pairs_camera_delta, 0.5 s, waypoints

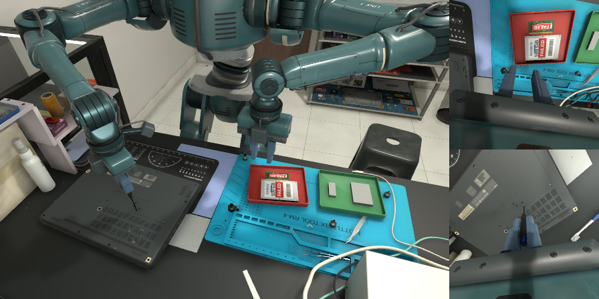R -229 83 656, 4 73 68, 65 49 -58, 10. L 91 15 687, 4 73 68, 92 23 -31, 28. Base. Camera 625, -3 -74 -67

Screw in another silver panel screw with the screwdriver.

R: position x=+0 y=+1 z=+0 rotation rx=-2.8 ry=-49.4 rz=-45.7 grip=-10 | L: position x=+1 y=-1 z=+0 rotation rx=+0.5 ry=-0.4 rz=-0.1 | base forward=-1 left=+0 turn_left=+0.0
